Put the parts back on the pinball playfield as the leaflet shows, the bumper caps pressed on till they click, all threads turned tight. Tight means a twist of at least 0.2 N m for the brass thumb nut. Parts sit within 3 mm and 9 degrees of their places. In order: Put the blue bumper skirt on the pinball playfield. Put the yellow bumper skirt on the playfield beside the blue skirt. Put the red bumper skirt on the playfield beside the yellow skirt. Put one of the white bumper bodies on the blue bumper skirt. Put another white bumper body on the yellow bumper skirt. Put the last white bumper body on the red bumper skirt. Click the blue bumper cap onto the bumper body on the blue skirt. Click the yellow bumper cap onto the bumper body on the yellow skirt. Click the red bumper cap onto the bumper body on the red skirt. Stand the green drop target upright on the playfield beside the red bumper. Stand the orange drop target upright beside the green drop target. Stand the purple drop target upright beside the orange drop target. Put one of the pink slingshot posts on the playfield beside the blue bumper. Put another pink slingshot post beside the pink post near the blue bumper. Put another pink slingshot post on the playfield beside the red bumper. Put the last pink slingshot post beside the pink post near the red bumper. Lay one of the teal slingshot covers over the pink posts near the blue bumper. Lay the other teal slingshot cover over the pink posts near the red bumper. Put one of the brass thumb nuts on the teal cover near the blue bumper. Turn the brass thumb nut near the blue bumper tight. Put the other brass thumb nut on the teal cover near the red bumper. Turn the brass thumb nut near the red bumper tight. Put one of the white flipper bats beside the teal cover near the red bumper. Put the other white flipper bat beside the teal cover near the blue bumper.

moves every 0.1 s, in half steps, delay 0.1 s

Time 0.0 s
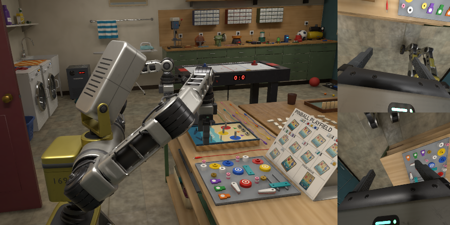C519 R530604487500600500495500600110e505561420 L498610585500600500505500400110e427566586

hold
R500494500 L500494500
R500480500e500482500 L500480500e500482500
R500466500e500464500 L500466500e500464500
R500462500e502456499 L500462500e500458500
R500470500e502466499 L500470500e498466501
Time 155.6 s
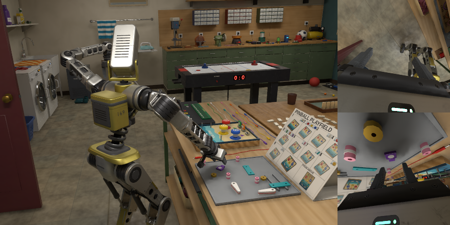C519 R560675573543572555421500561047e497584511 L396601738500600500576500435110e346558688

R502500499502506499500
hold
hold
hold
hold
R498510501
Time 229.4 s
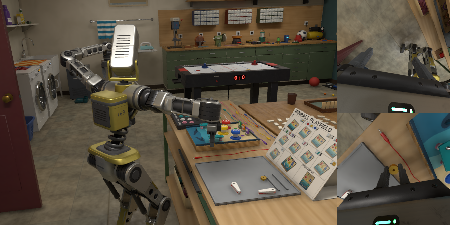C519 R555667606500600500520500598025e543597537 L397601738500600500576500435110e346558688

R507484573500462500500
R507482573500462500500e534534563
R507482573500464500500
R506484571500464500500
R505492567502466499500
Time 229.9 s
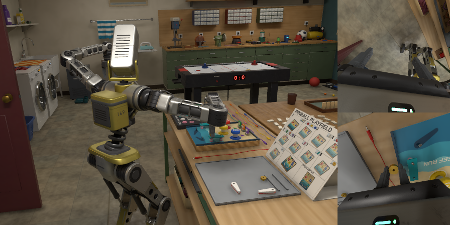C519 R557662626500600500484500599025e553608554 L396601738500600500576500435110e346558688

R506498559502470499500
R503508537500478500500
R500514518500486500500
R500512506
hold
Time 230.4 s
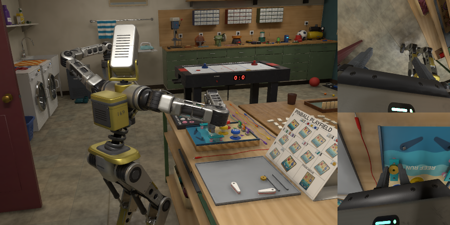C519 R558663639500600500461500592025e556613567 L397601738500600500576500435110e346558688

hold
hold
hold
R500506500
R502514499
R500518500
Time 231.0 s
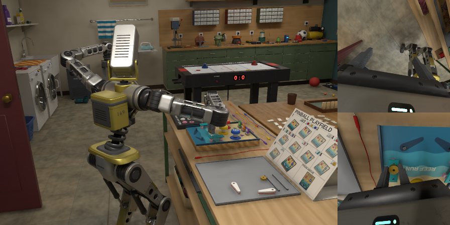C519 R558664639500600500460500592025e556613567 L396601738500600500576500435110e346558688

R500518500
R500514500
R500510500
R500506500
hold
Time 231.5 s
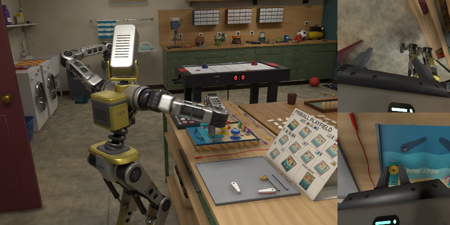C519 R558668639500600500460500592025e556615567 L396601738500600500576500435110e346558688

hold
R500500500500510500500
R501500502500528500500
R501500502500560500500
R503500500500590500500
R503500500500602500500
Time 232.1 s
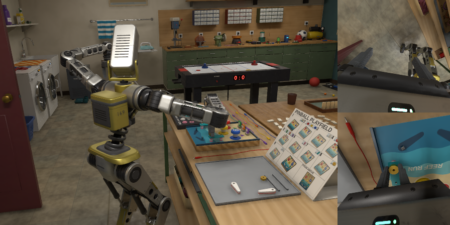C519 R558668639500600500482500598025e556615567 L396601738500600500576500435110e346558688

R503500500500606500500
R503500500500606500500
R503500500500606500500
R502500499499606498500
R502500499499606498500
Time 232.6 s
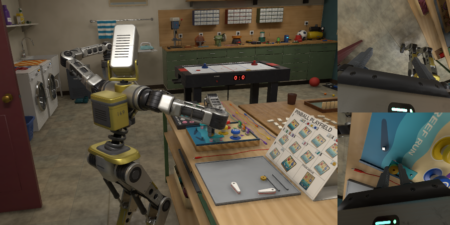C519 R558668639500600500572500570025e555617567 L396601738500600500576500435110e346558688

R502500499500606500500
R502500499500606500500
R502500499500606500500
R502500499500606500500e500500500
R500500500498606501500
